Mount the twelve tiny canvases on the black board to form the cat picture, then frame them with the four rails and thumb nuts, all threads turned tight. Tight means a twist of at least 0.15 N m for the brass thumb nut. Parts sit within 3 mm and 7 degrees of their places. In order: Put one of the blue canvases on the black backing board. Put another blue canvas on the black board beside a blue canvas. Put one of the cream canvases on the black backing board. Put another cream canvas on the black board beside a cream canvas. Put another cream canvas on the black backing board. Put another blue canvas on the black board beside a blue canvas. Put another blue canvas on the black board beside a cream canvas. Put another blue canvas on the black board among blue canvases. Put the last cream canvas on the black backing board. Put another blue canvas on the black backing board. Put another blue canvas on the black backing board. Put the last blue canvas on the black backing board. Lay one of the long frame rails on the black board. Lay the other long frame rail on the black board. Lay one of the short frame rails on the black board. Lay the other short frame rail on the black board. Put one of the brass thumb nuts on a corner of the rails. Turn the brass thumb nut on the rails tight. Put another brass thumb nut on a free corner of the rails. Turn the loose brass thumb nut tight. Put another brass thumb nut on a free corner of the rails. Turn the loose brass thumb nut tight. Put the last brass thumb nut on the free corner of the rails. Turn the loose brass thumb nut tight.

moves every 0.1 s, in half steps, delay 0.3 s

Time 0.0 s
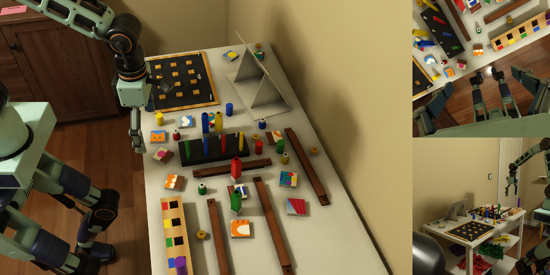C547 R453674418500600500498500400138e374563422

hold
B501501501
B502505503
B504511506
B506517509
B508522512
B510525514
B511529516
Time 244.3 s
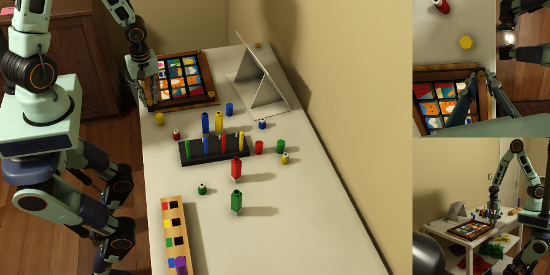C547 R438721502500600500404500472022e400572489

R501500501497572500500
R501500501500532500510
R503500500501506499509
R501500499500486500500
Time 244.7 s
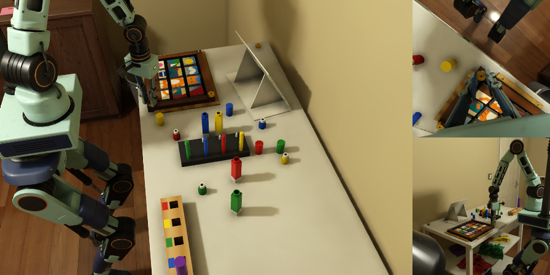C547 R438721502500600500414500551022e395574496

R499500499500446500500
R497500500500404500500
R499500499500386500500
R500500500500384500500
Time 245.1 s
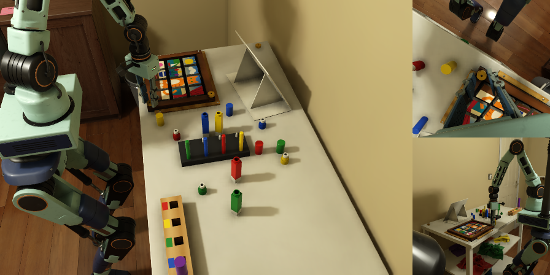C547 R438721503500600500413500549031e395574497

R500500500500384500500
R500500500500382500500
R500500500501382501500
R500498500501382501500
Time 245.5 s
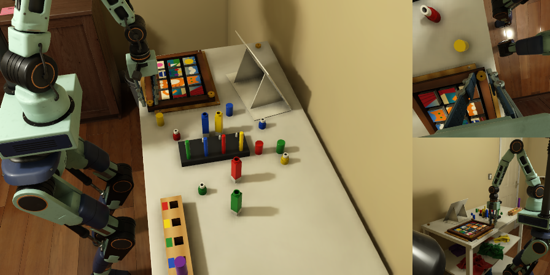C547 R438721503500600500406500467031e399572491

R500498500500384500500
R500500500500384500500
R500500500500384500500
R500500500500384500500
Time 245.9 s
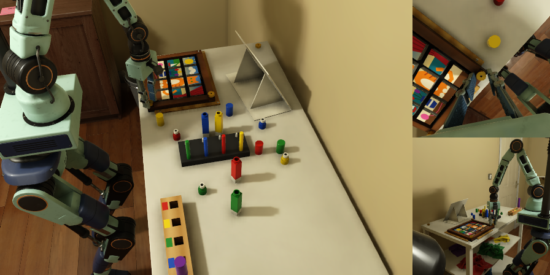C547 R438720502500600500466500406031e404571484

R500500500499382501500
R500500500500384503500
R500500500501384501500
R500500500500384500500
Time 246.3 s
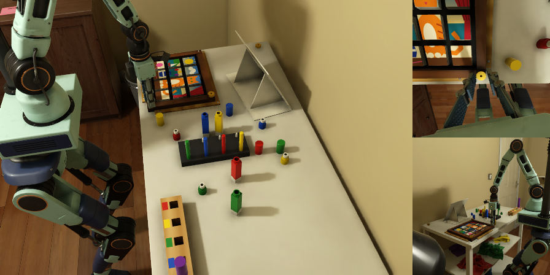C547 R438720502501600500552500415031e407571479

R500500500500382500500
R500500500501384501500
R499500499501384501500
R500500500500384500500
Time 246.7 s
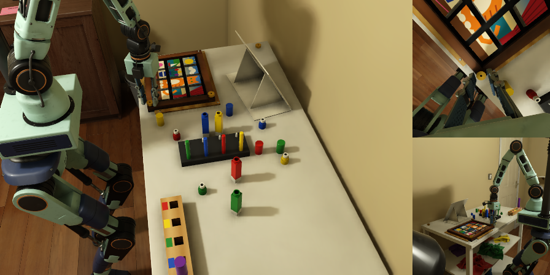C547 R438720503500600500599500487031e412572473

R500500500500382500500
R500500500500384500500
R500500500501384501500
R500500500501384501500
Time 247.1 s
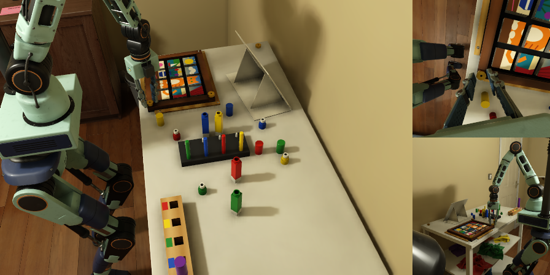C547 R438720503500600500572500569031e417573467

R500500500500382500500
R499502499500384500500
R497502500501382501500
R500500500501386501500
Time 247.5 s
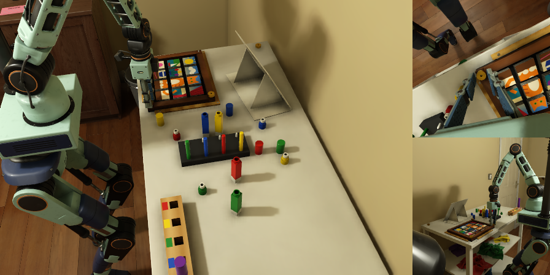C547 R438720502500600500492500600031e422575460

R500500500500384500500
R500500500500390500477
R500500500501426501500e527528461
R500500500500468500500e521522469
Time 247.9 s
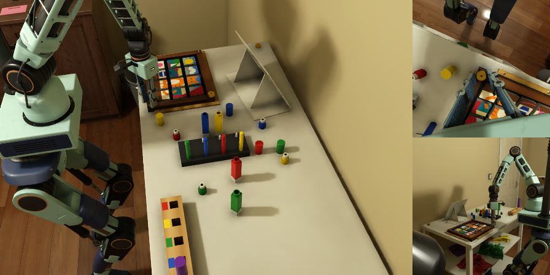C547 R438720502500600500418500557031e428579452

R500500500500490500500
hold
hold
hold
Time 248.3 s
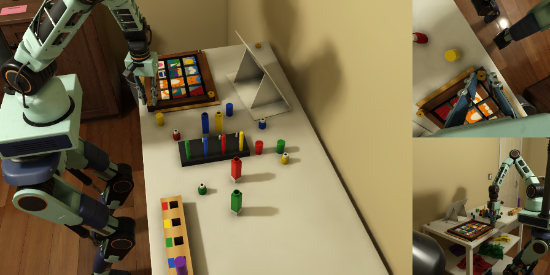C547 R438720502500600500401500514024e433584445

hold
R500500500500548500500
R500502500500596500500
R500502500500614500500
R500502500500614500500
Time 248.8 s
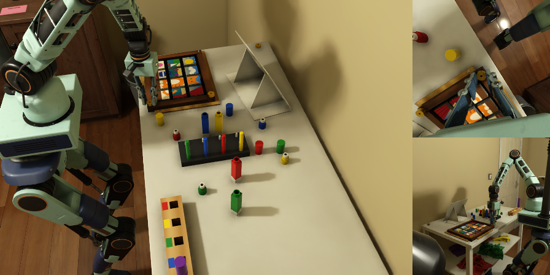C547 R438720502500600500402500518024e433585444

R500502500499616499500
R500502500499616499500
R501502499499616499500
R501502499497614500500
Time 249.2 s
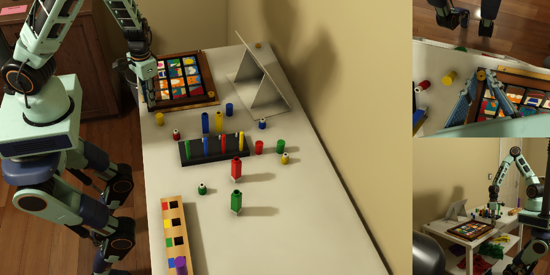C547 R438720503500600500448500585024e428580451

R501502499497614500500
R501502499499616499500
R501502499497614500500
R501502499497612500500
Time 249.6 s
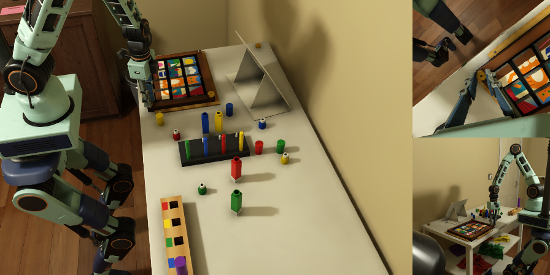C547 R438720503499600501533500595024e422575459

R501502499497614500500
R501502499497614500500
R501502499499616499500
R500502497500616500500
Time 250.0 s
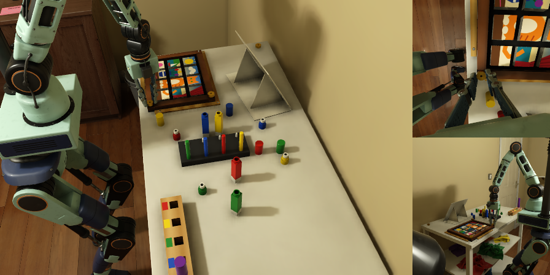C547 R438720503500600500593500537024e417573466

R500502497500614500500
R501502499497612500500
R500502500497614500500
R499502499499614499500
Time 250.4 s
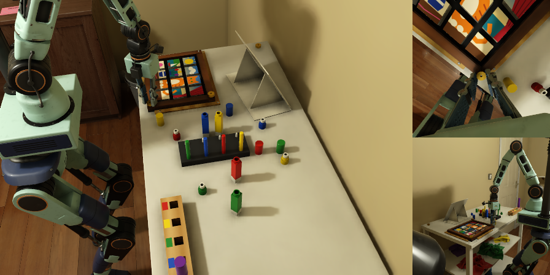C547 R438720503500600501588501452024e413572472

R499502499499616499500
R500502500499616499500
R500502500499612501500
R500502500499612501500
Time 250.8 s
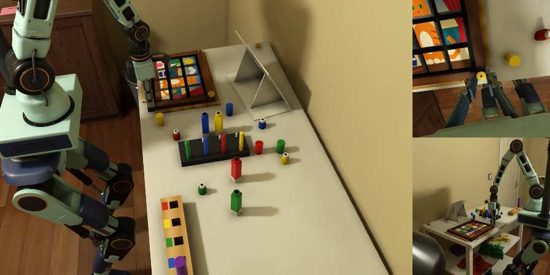C547 R438720503500600501520501402024e409571478

R500502500499614499500
R500502500499610499500
R500500500499588501500
R500500500500568500500
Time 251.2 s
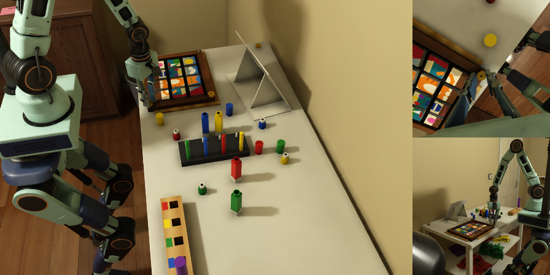C547 R438720502500600501438501422024e405571483

R500500500499560499500
R500500500499554499500
R501500501500540500500
R501500501500526500500
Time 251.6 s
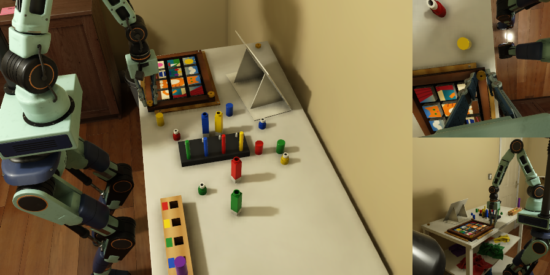C547 R438720502500600500404500473024e401572488

R501500499500520500500
R500500500500496500500
hold
hold
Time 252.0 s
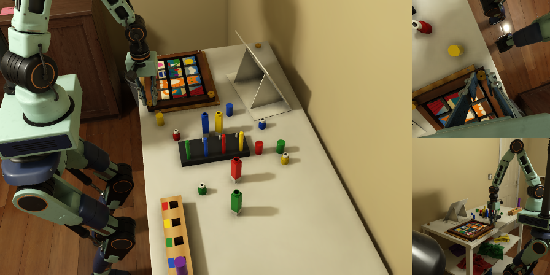C547 R438720503500600500400500500022e399572490

hold
hold
R500500500500498500510
hold
hold
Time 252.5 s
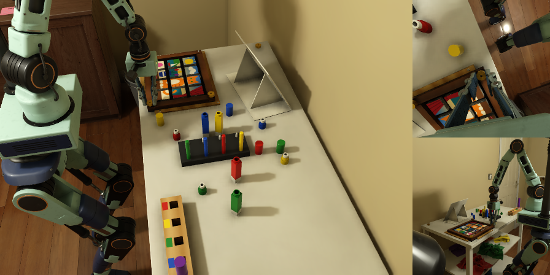C547 R438720503500600500400500497022e399572490

hold
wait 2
R500480500
R504462502500496500505
R519458512503474500500
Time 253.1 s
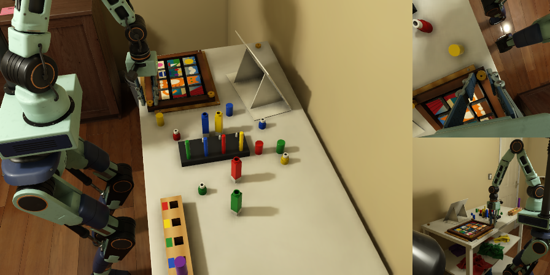C547 R438720503500600500400500497032e399572490

R539468524507448502500
R563478534508422503500
R577486543510406505500
R581490548510398507500
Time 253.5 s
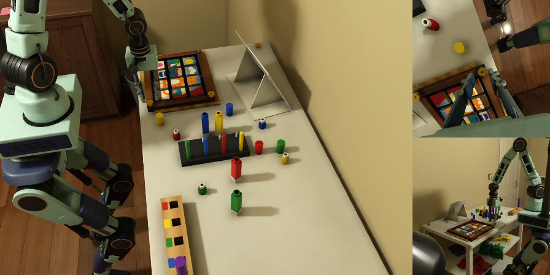C547 R439714504500600501401500488037e396570486

R579494546510398510500
R570498542507408510500
R561504536505420509500
R545508527505440506500
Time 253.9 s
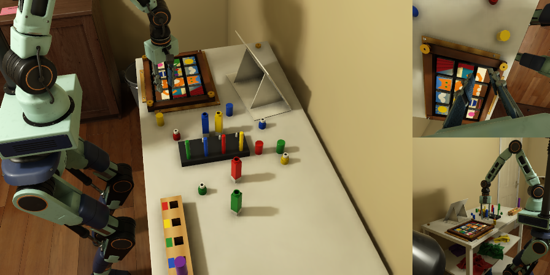C547 R455710513494600505430500429037e407573485

R531512518504458504500
R515508508501478501500
R506502503
hold
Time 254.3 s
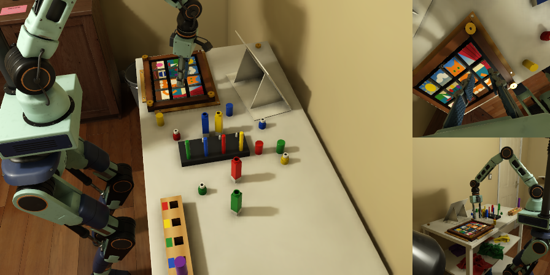C547 R468711520484599502483500401037e422583488

hold
hold
B500504500
B500510500
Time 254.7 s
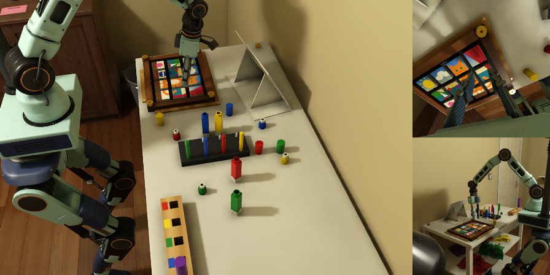C547 R470712522483598501493500400037e424585488

B500518500
B500524500
B500528500
B500531500
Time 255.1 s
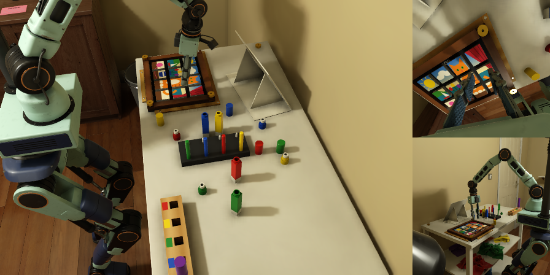C547 R470711523483599502493500400037e424585490

B500533500
B500532500
B500530501
B500526501
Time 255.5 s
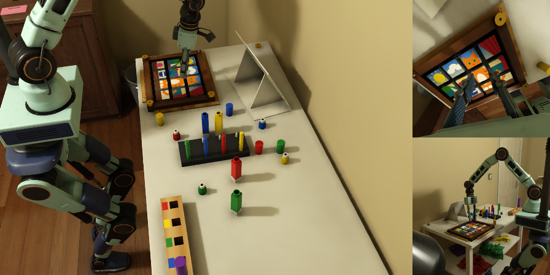C547 R468712535483599502493500400037e422585502

B500521500
B500514500
B500506500
hold
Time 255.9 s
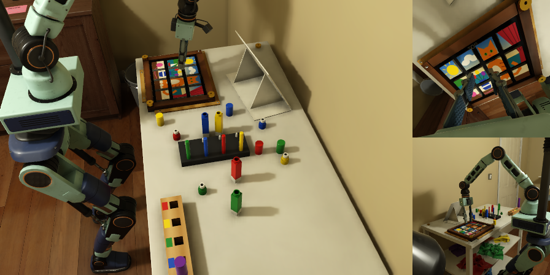C547 R465712549483599501493500400037e419585515

hold
hold
hold
R517490509500480503500
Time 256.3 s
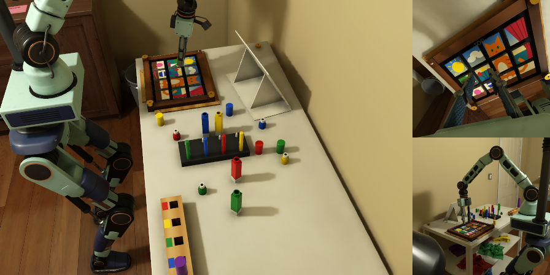C547 R464712552483599501493500400037e418585519

R535480519500456506500
R553480533498434507500
R565484540497416508500
R575490545494402511500
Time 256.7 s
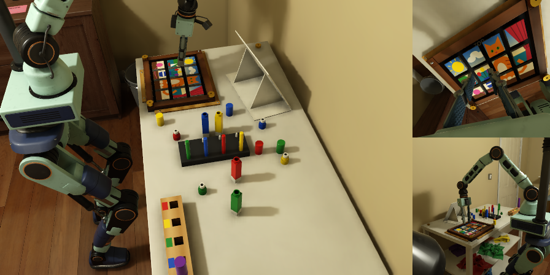C547 R466711553482598500499500400037e419586519

R582494546494394511500
R585498549491392508500
R585500549489392505500
R583504550487390504500
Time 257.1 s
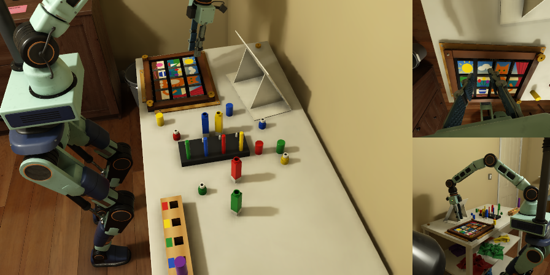C547 R479707561480597486556500417037e430600525

R584506548487390501500
R582508546489390497500
R581508548489392494500
R590510555489388491500
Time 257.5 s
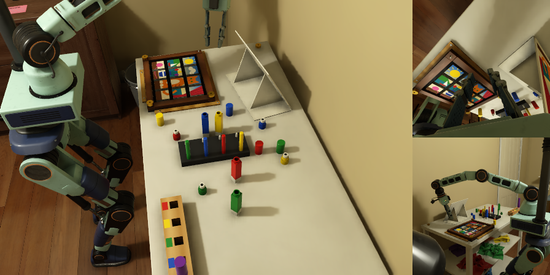C547 R498706571494594466599501485037e436627538

R597516562490388490500
R599518564493388487500
R594520562498390486500
R580524556500400489500
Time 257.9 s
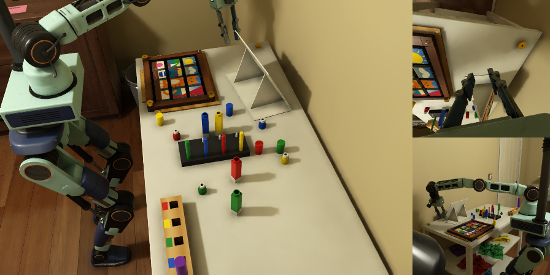C547 R516708581526590466578501562037e433639545

R567530547502416490500
R544534532503442492500
R524532519504468493500
R510520510
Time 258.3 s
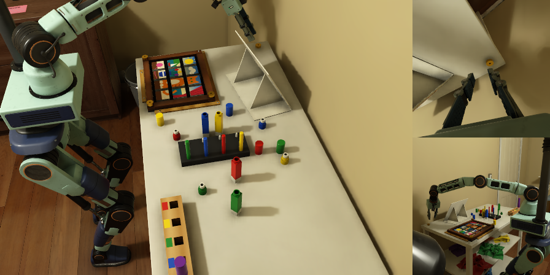C547 R535713593550586494511501599037e436634540

R503508503501496499500
hold
hold
R500516500
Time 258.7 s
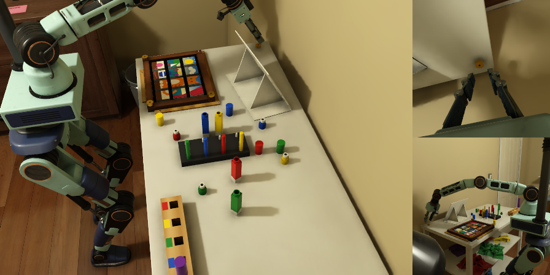C547 R542719598553584510482500598037e440636536

R500532500
R500536503
R500528503
R500516500
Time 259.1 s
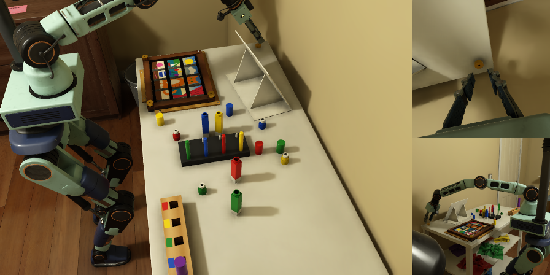C547 R542720598554584510482500598037e440637536

hold
hold
hold
R500500500500500500471
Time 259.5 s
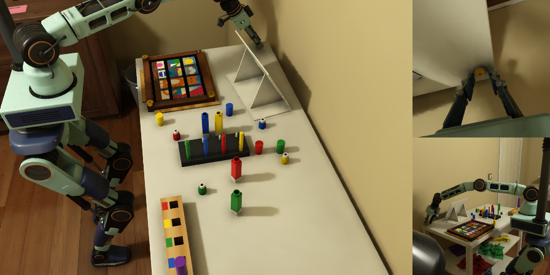C547 R542726598554584510482500598037e440641537

hold
hold
hold
hold
hold
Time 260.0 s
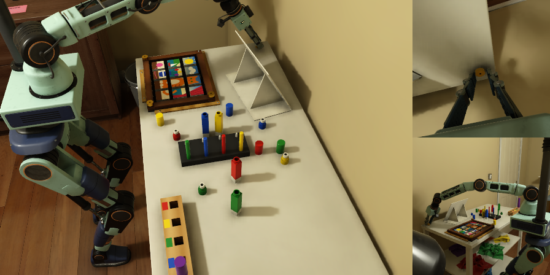C547 R542726598554584510482500598025e440641537

hold
hold
R500480500
R494458500
R470450495500506500500
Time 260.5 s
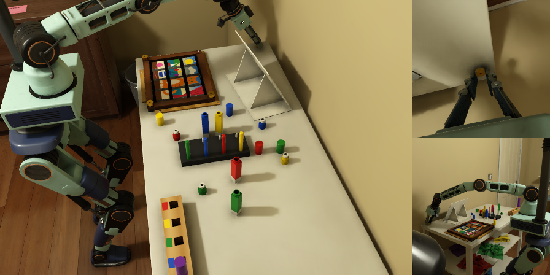C547 R542726598554584510482500598023e440641537

R441456490500516500500
R413460486499524501500
R397464482499528501500
R387472480499530501500
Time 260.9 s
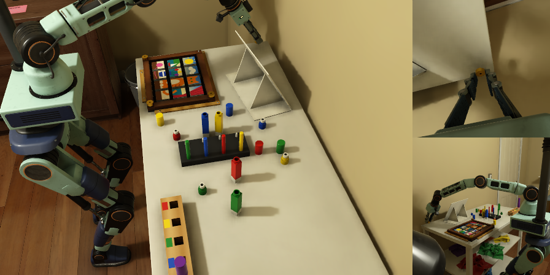C547 R539719598554584510483500599023e439632536

R385476480499532501500
R384482483499534501500
R384486483499532501500
R383492481499532501500
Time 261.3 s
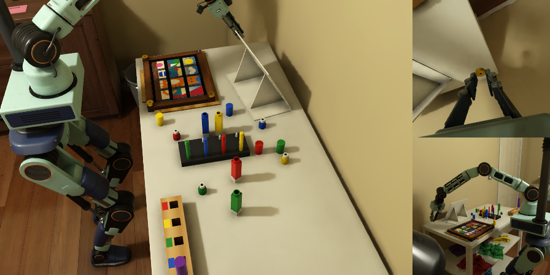C547 R518712594555584500502499600023e425610540

R386498481499532501500
R394508484497530503500
R413516489497524503500
R444524493499516501500
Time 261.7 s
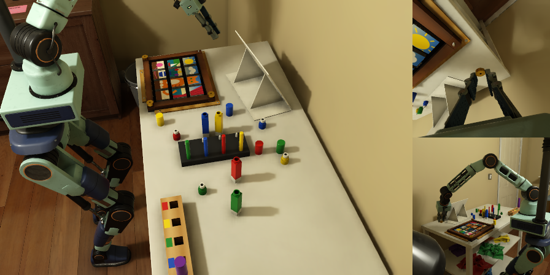C547 R493708590553584487525499597023e410598545

R473528495500508500500
R490520498
hold
hold
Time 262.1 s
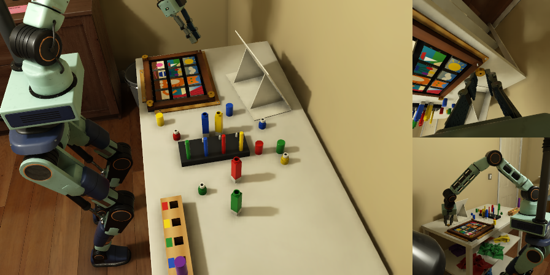C547 R474711587550584478542500591023e401596548

hold
R510504496
R520508492
R527514488
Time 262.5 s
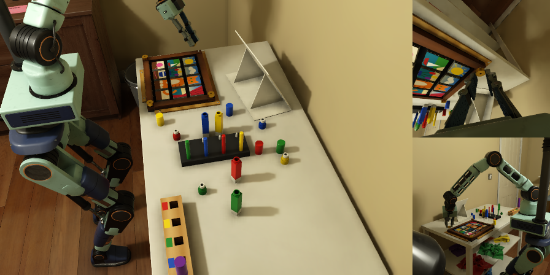C547 R473714587549584477543499590023e401597549

R524516488
R514512492
R504508499
R500506500
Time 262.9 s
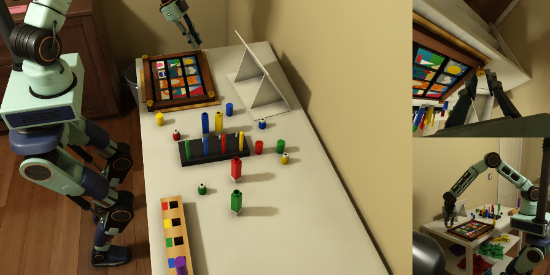C547 R477716585549584477543500590023e403598549

R500506500
R499506499
R497508500
R499512501
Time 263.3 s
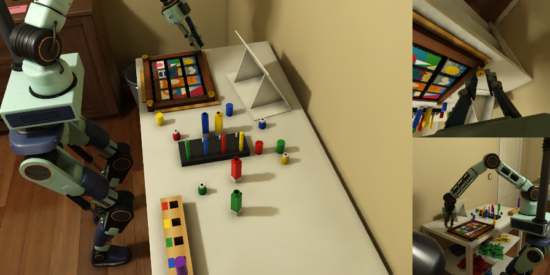C547 R478718584549584477543499590023e404600549

R500516500
R500518500
hold
hold
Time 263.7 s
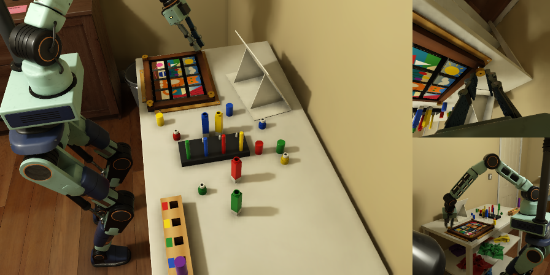C547 R478718584550584477543499590023e404600550

R497516500
R499514501
R499510501
R500508500
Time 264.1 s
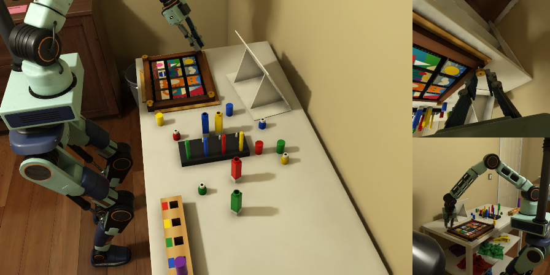C547 R479718584550583477543499590023e404600550

R497508500
R496506498
R497506500
R496506501
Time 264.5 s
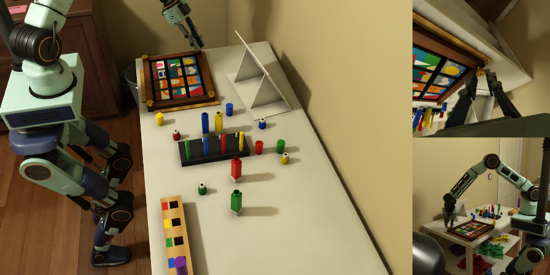C547 R479718584550584477543499590023e404600550

hold
R499500501
R499502501
R499506501
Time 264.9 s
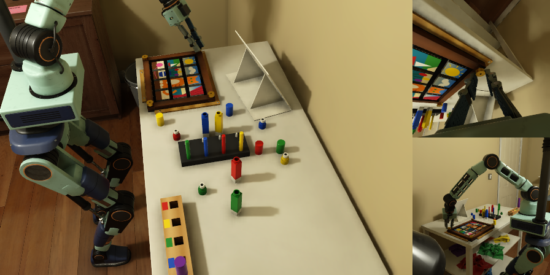C547 R478719584549584477543500590023e404600550

R500506500
R500506500503500500500
R500508500
hold
hold
